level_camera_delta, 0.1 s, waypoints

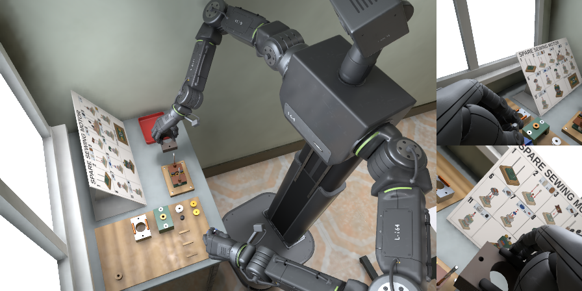R -113 1031 709, 1 100 0, -92 1 -39, 50, tips 12 7 105, 17 70 105, 3 70 106, -10 70 102, -23 71 92. L 61 926 318, -9 78 62, 99 10 1, 1, tips 13 -31 105, 21 -45 106, 5 -45 106, -9 -36 47, -18 -35 43. Base. Camera 1220, 6 83 55, 100 -8 0

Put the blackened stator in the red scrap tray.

R471515560500500500485t503541487i500479497m500485497r500495499l500499500 L501499500500500500499t503488496i498506498m500504498r500501500l501501501 B500500500
